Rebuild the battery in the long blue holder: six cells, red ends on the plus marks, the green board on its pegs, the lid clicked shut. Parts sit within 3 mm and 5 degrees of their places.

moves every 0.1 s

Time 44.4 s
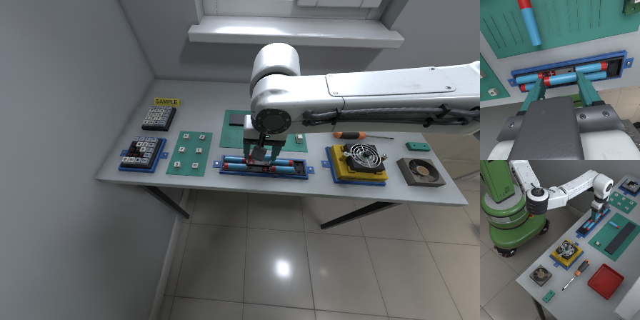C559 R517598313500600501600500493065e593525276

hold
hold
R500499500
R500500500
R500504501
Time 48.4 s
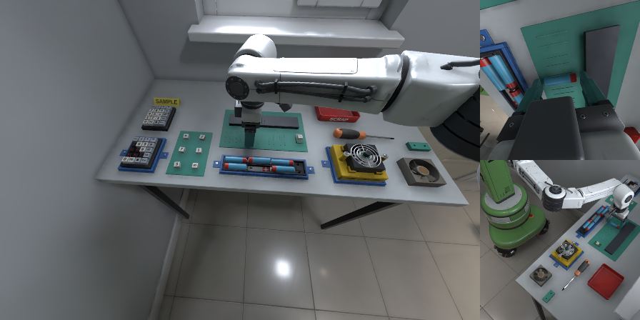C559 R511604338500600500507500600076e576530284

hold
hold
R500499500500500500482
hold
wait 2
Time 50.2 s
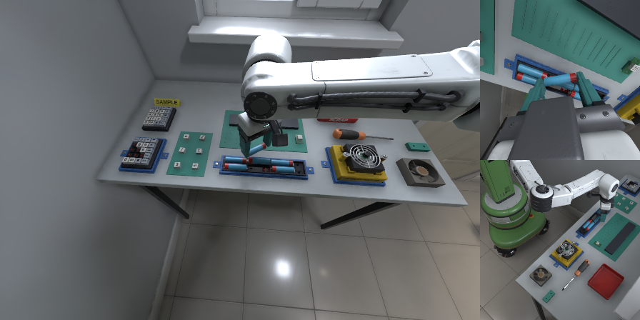C559 R515596317500600500591500542065e589523278

R506500467500549500500e517498490
R505501474500538500500e513498492
R503504483499525500500
R501504492499512501500
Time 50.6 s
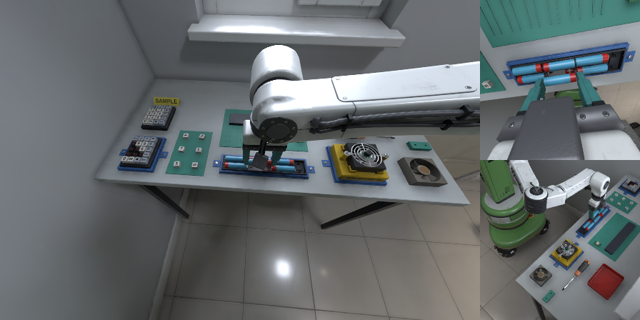C559 R516596308500600500600500494065e594522275

R500504498
R500503500500500500500
hold
hold
hold
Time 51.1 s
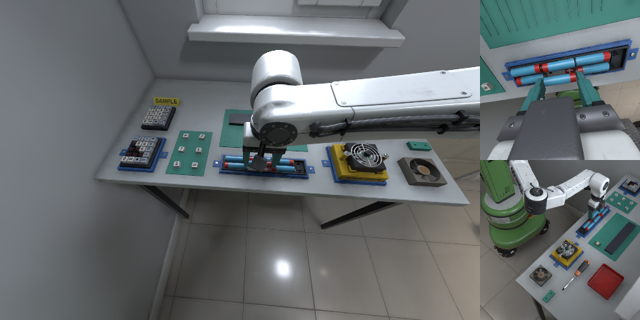C559 R516597307500600500600500493065e595523275

R500503500
R500508501
R500509501
R500507500
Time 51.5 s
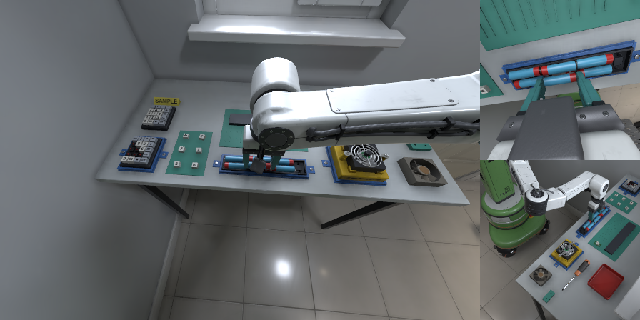C559 R516600308500600500600500493065e595525275

R500504499
R500503499
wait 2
R500501500500500500510
R500501500500500500506
hold
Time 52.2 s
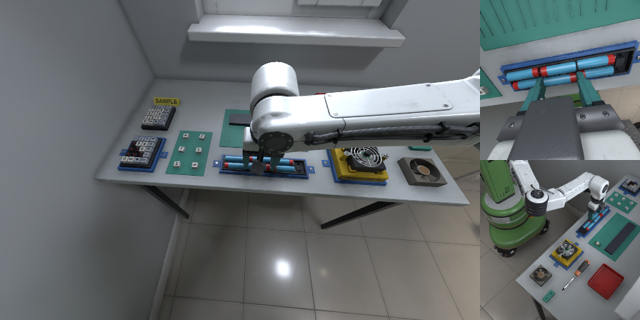C559 R516601308500600500600500493065e595526275

hold
hold
hold
R500499500
R500496500
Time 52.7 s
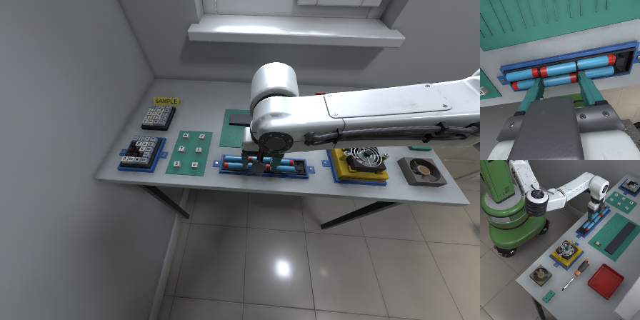C559 R516602308500600500600500493071e595526275

R500493500
R500493502
R500496504
hold
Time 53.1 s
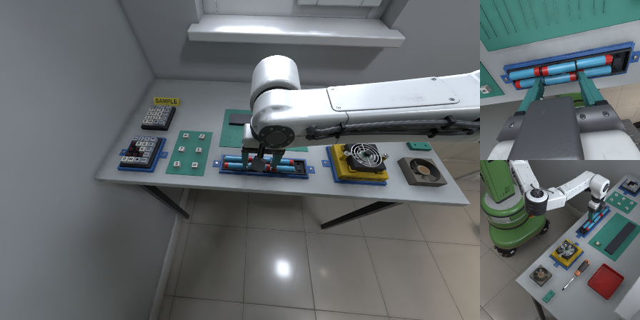C559 R516599308500600500600500493071e594525275

hold
hold
R501500502500500500472
R501500503
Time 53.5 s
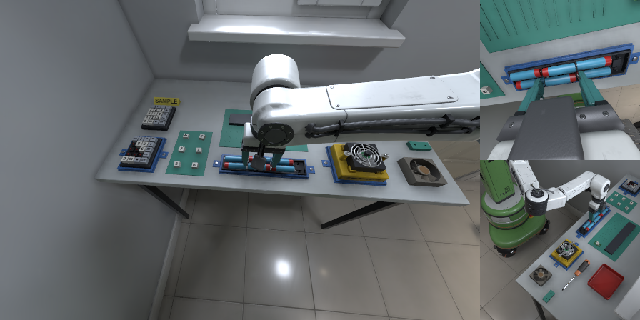C559 R517599309500600500600500493071e594525275

R500500504
R500501503
R500504501
R500506500
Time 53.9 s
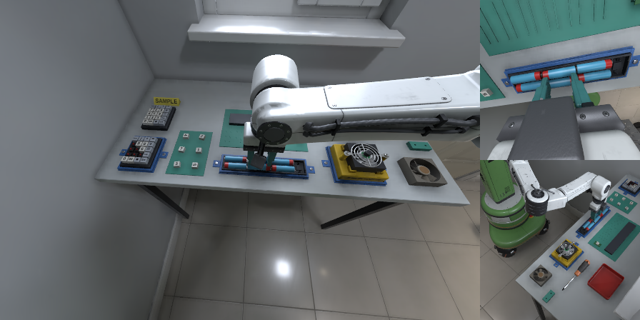C559 R517600310500600500600500493043e594526275

R500507500
R500509500
R500511499
R500511499
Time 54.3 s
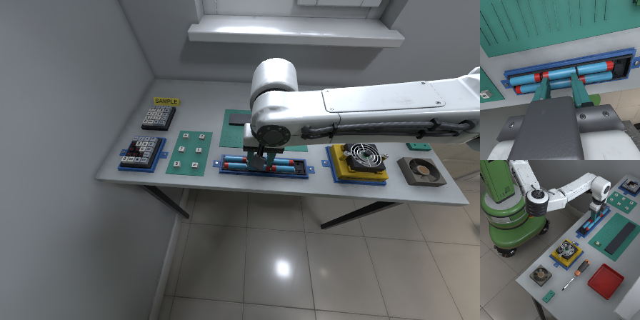C559 R517601311500600501600500493043e594527276

R500507498e499500501
R500504498
R500503498
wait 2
R500506499
R500510499
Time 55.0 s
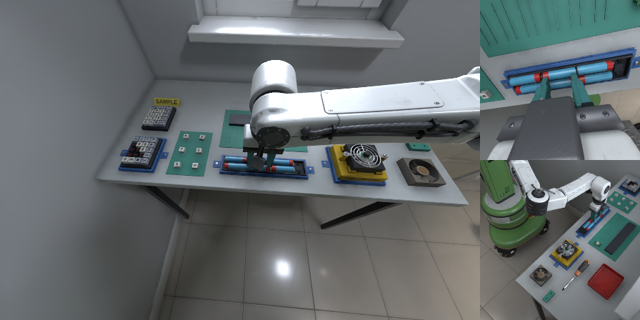C559 R517602311500600501600500493043e594527276

R500514499
R500518498
R500518498
R500517498
R500513498
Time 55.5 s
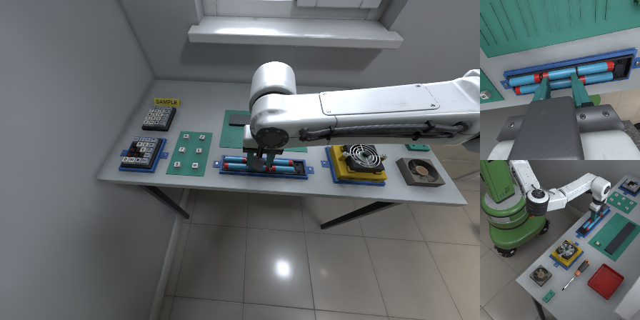C559 R517603311500600501600500493042e594528276

R500508498
R500505498
R500502498
R500501499
hold
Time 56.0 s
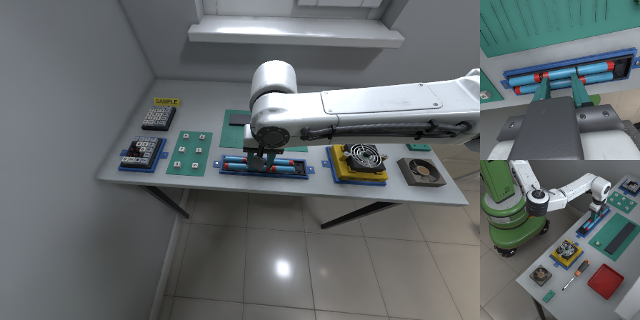C559 R517602311500600500600500493043e594527276

hold
R500495499500500500482
R501490500500499500500
R506491505500491500500e503491498
R514496510500481500500e506493496
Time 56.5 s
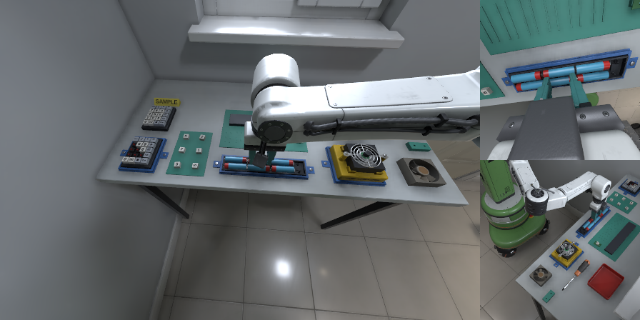C559 R517600311500600500600500495038e594525275

R523499516500470500500e510495493
R530500522500461500500e513498491
R533500524500457500500e513499491
R533499524500456500500e510499493
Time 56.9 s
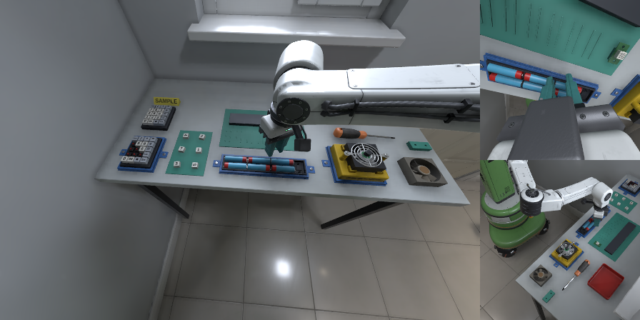C559 R529599320500600500587500549025e599524272

R532501523500456500500e508499494
R533500524500456500500e508501494
R533498525501456500500e506500495
R532501523501458499500e504502497
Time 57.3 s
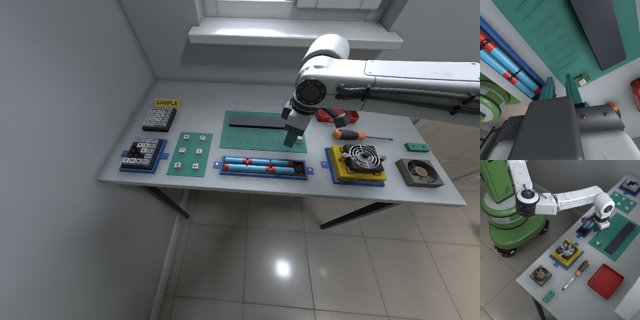C559 R543600330499600500540500591025e602524270

R526504518500465499500e502503498
R518504514500474500500
R509506507500486500500
hold
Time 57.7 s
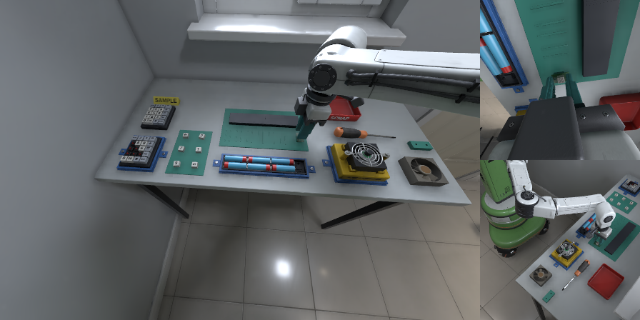C559 R552600336500600500503500600025e603524269

R500500500
hold
R500500500
R500505500
R500510500
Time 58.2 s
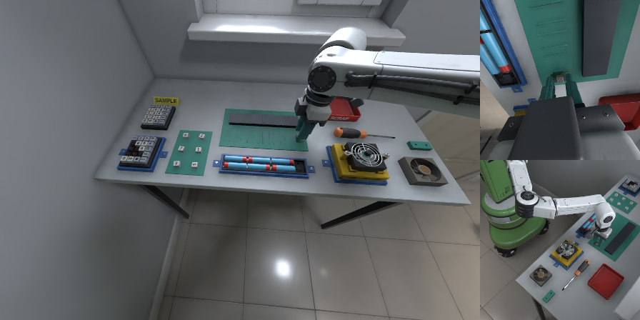C559 R552601336500600500503500600025e603525269

R500508500
hold
hold
R499500499500500500484
hold
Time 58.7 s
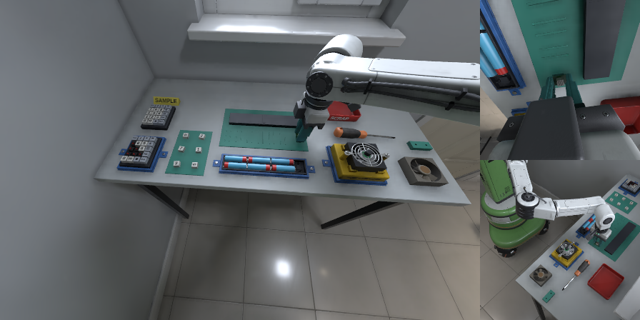C559 R552603336500600500503500600025e603526269

R500500500
hold
hold
hold
R500499500
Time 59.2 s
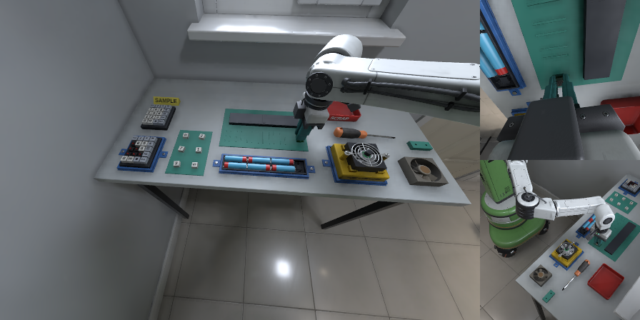C559 R552603336500600500503500600014e603526269

R500493500
R500488498500500500504
R498486490
R496489481
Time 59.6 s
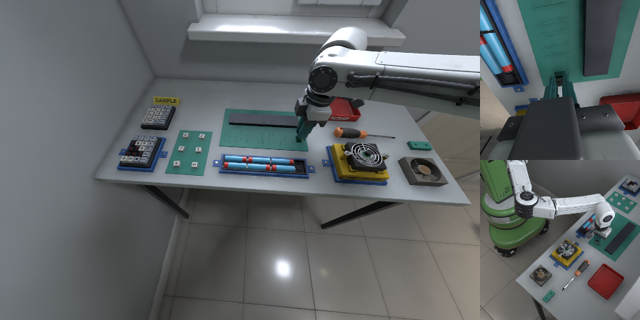C559 R551599335500600500503500600014e604524268

R494492470500501500500e514489487
R492496461500502500500e516490485
R491498456500502500500e516493484
R491500458500502500500e516496484
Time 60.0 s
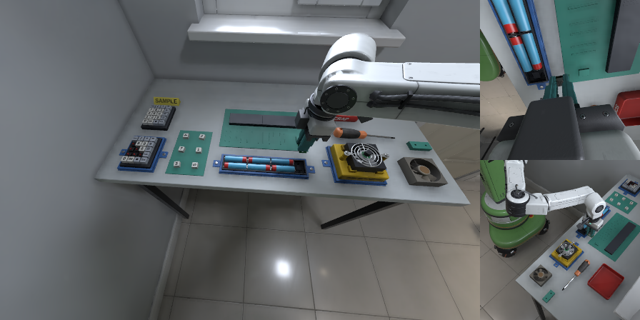C559 R548597319500600501505499600014e610521262

R493503465499502500500e512500488
R495505475e508502492
R497507487e503504497
R499506496e500503500
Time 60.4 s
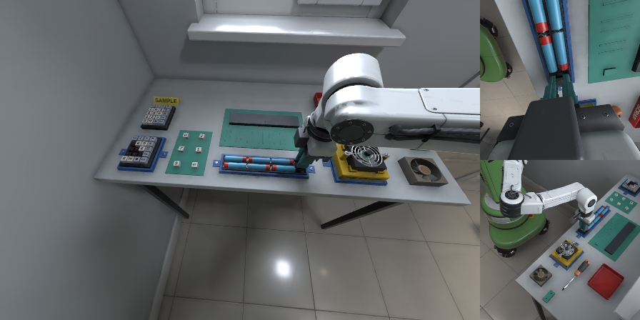C559 R546599308500600500506500600014e614521259

R499504500
hold
hold
hold
R501502499
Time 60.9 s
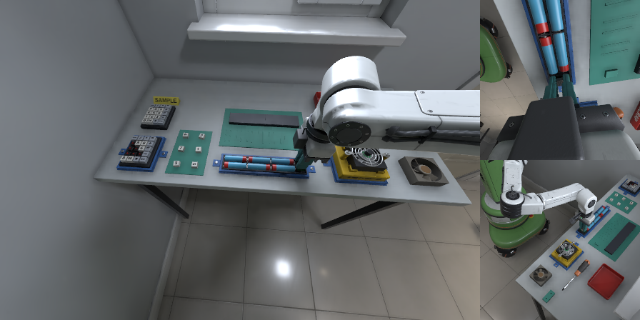C559 R546600308500600500506500600014e613521259

R501504499
R500505500
R500504500
R500504500
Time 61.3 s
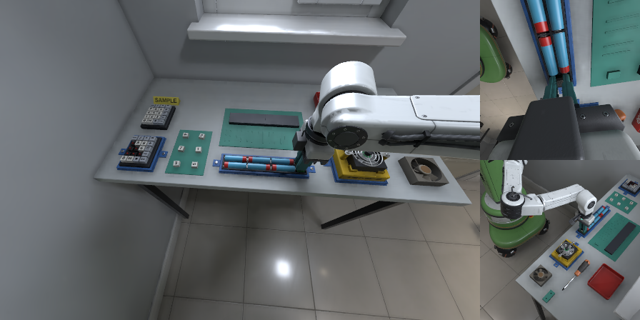C559 R546601308500600500506500600014e614523259

R500503500
R500502500
hold
hold
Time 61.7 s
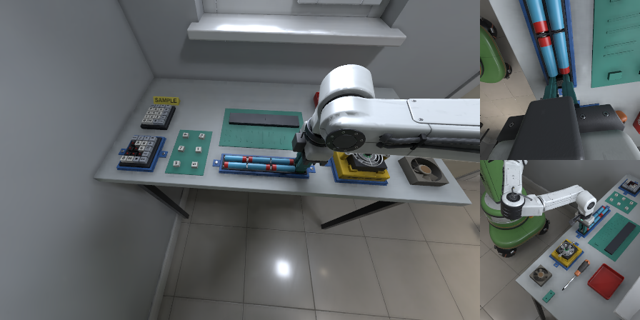C559 R546603308500600500506500600014e614523259

R500500500500501500540
R500500500500501500540
R500500500500500500540
R500500500500500500540
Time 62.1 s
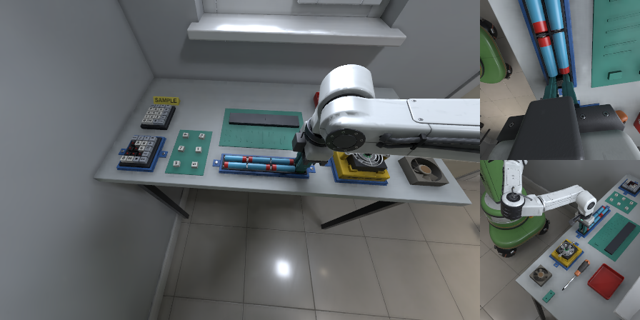C559 R546603308500600500507500600014e614523259

R500500500500500500540
R500499500500500500540
hold
hold
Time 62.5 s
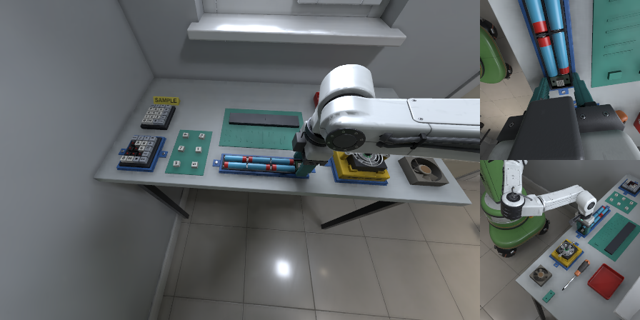C559 R546603308500600500507500600048e614523259

hold
hold
hold
R500494499
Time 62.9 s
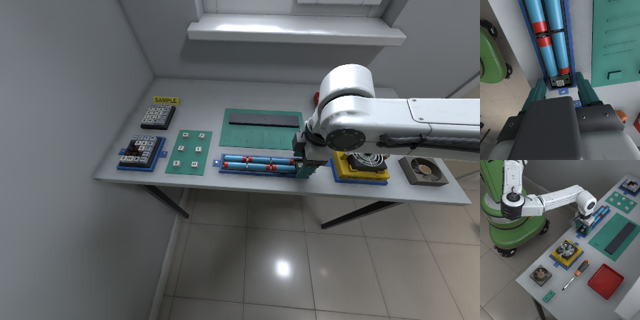C559 R546602308500600500507500600061e614523259

R499489501
R495489512
R489492524
R482495539e473499526
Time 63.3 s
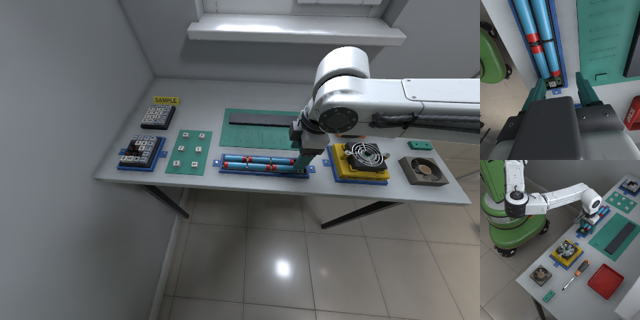C559 R543598315500600500507500600061e610522262

R476497550e464502532
R474498556e457504534
R474499556e454508532
R474500557501500500500e451509529
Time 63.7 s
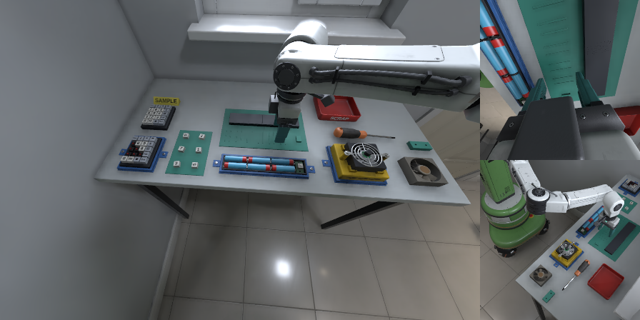C559 R532598339500600499507501600061e593524276

R475501554
R479506545
R485511532
R493510517
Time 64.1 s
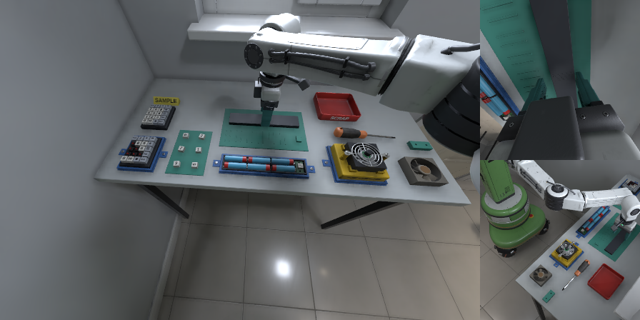C559 R524601356500600499507501600061e573529285

hold
hold
R500500500
R500501500
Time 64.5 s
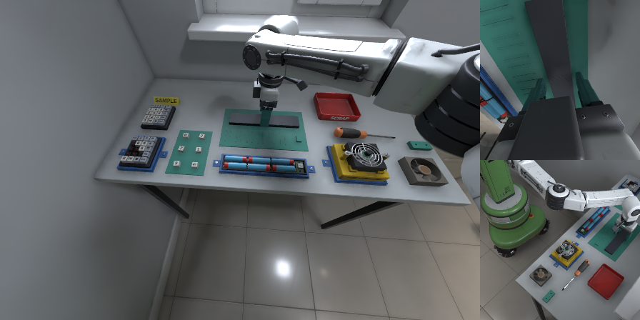C559 R524602356500600500507500600061e571530286

R500507500
R500512501
R500509501
hold
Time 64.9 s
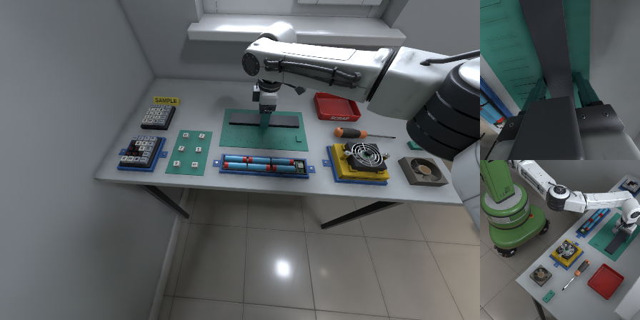C559 R524605357500600500507500600061e571532286

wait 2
R500500499500500500480
Re500495500
R500499500
hold
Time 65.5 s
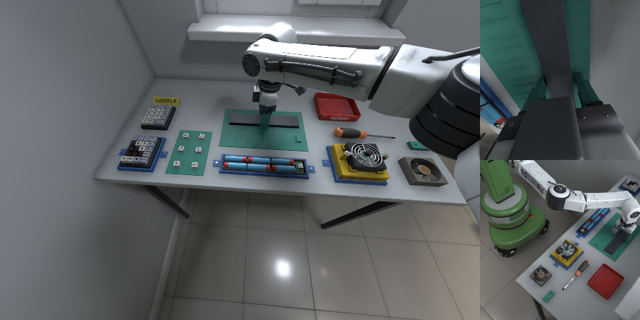C559 R524605357500600500507500600061e571531286

hold
hold
hold
hold
R500499500
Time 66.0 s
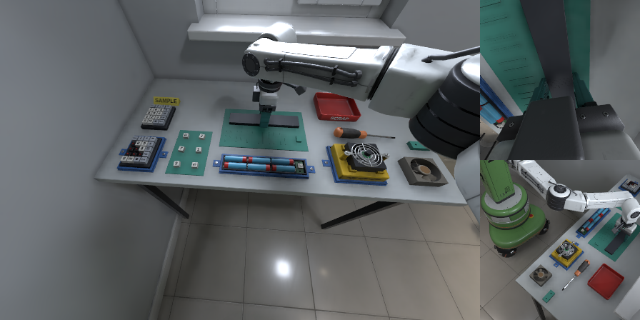C559 R524605357500600500507500600049e571531286

R500493500500500500504
R500487498
R500483488
R498484476
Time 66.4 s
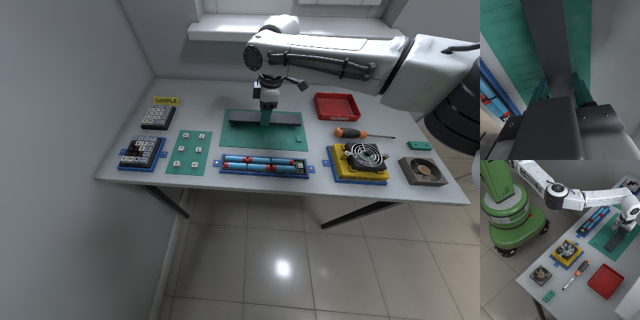C559 R524601355500600500507500600049e573528285

R497488462
R496493451e533488486
R496497446e533489484
R496499445e527492486
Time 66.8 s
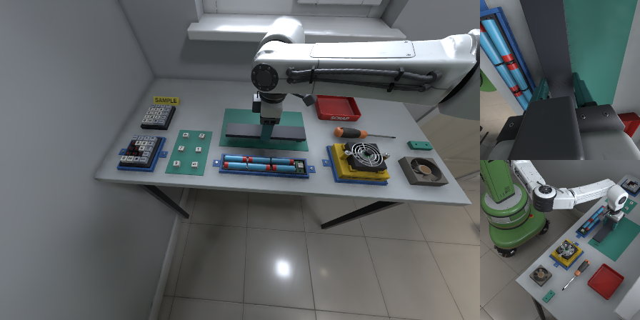C559 R522597333500600501507499600049e586523280

R496500445e525494486
R496500446e522497487
R496501456e516497490
R497503468
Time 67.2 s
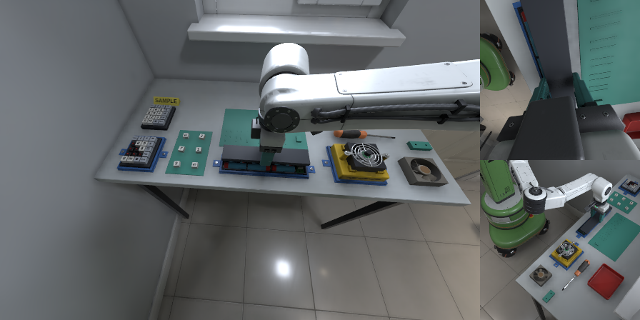C559 R521598313500600501507499600049e595522274

R499504483
R500505494
R500504500
hold
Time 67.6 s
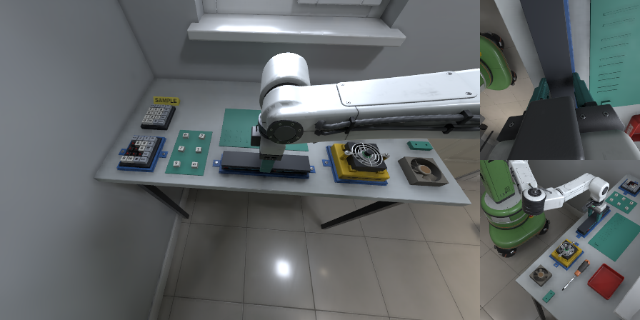C559 R520599310500600500507500600049e597523274

hold
hold
R500501500500500502500
R501503500500500503500
R501504500
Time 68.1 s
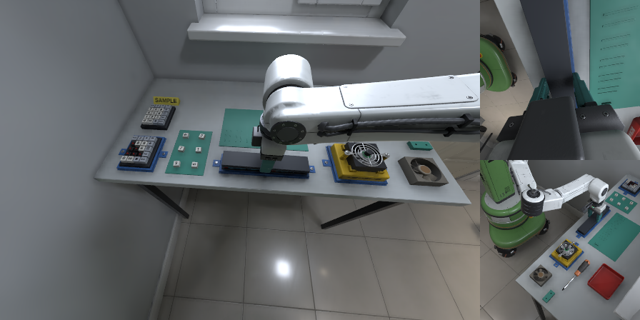C559 R521600310497600500507500600049e598524273

R500503499
R499502499
R498501500
R498501500500500499500
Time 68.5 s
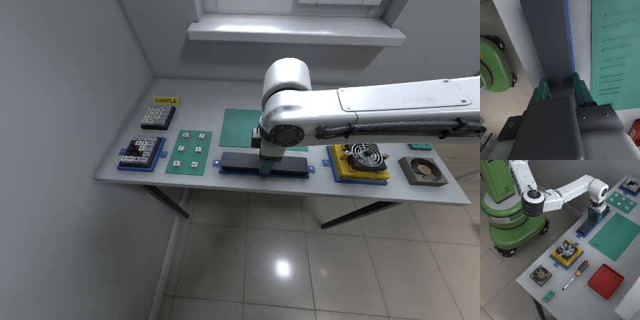C559 R520601310498600500507500600049e597525273

R499502500500500498500
R500503500
hold
R501502500
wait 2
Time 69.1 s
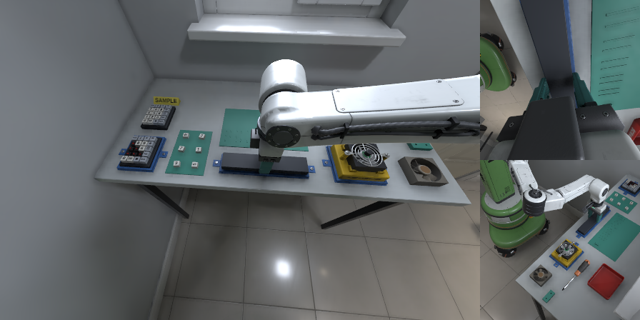C559 R520602310500600500507500600049e596525274

R500502499500500500510
R500502499500500500505
hold
hold
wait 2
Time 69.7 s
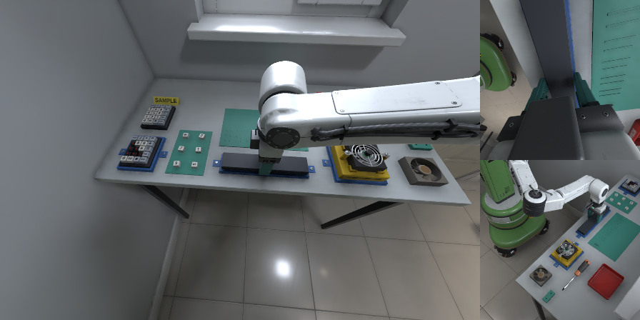C559 R520602310500600500507500600054e596525274

R500497500
R500494500
R500492500
R500492500
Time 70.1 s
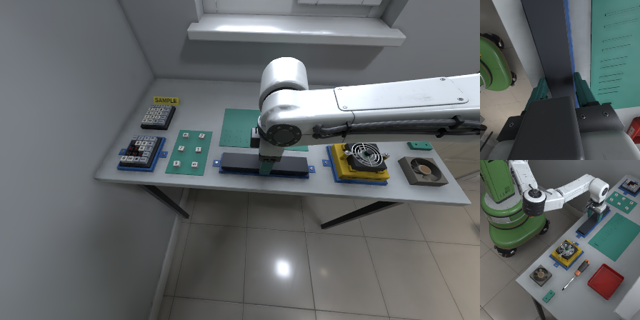C559 R520601310500600500507500600054e597524274

R500494500
hold
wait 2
R500500500500500500474
hold
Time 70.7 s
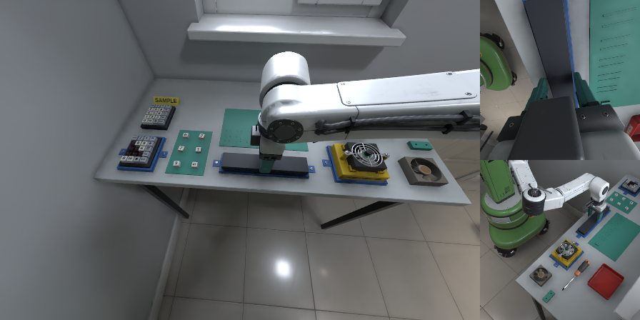C559 R520599310500600500507500600054e597523274

hold
hold
hold
hold
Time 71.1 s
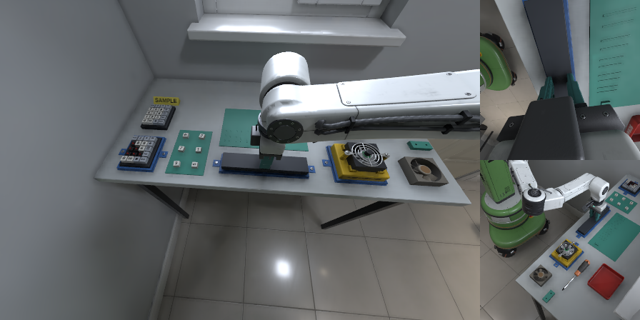C559 R520599310500600500507500600028e597523274

R500501500
R500503500
R500506500
R500508499e499500501
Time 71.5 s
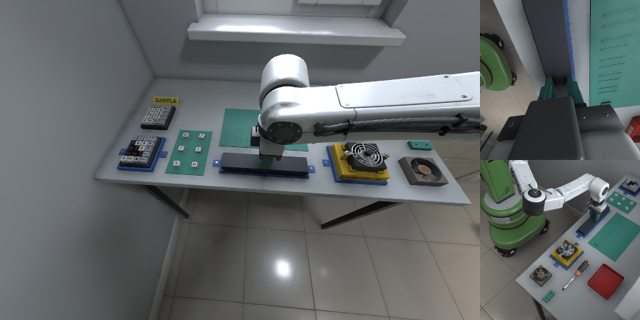C559 R520600310500600500507500600028e597524274

R500511499e499503501
R500513499
R500515499
hold
R500512499
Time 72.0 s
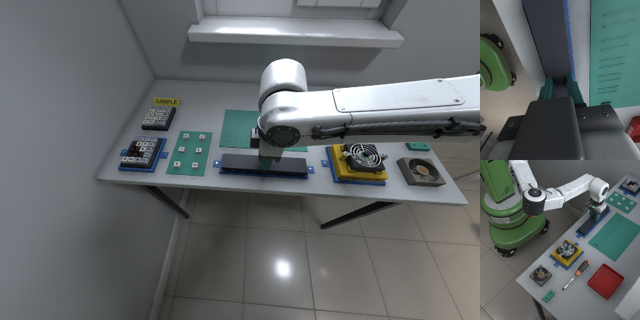C559 R520601310500600500507500600028e596524274

R500506499
R500503499
hold
hold
R500496499500500500540
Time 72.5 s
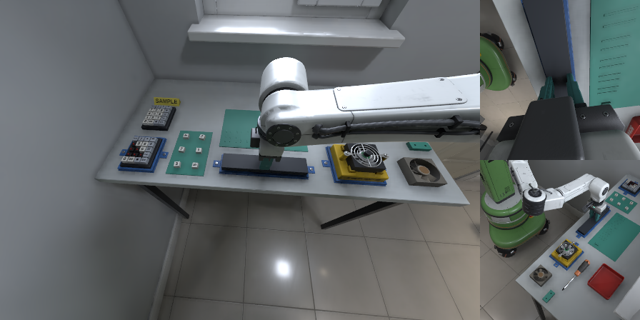C559 R520601310500600500507500600028e596524274

R500486499500500500540
R500470498500500500540
R501459497500500500540e503474495
R502453493500500500533e505470492
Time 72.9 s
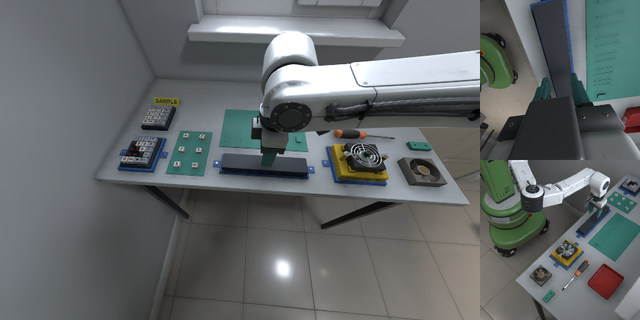C559 R520592309500600500507500600042e597517273

R502454488e506470490
R503463484e507475489
R503474484
R502486490
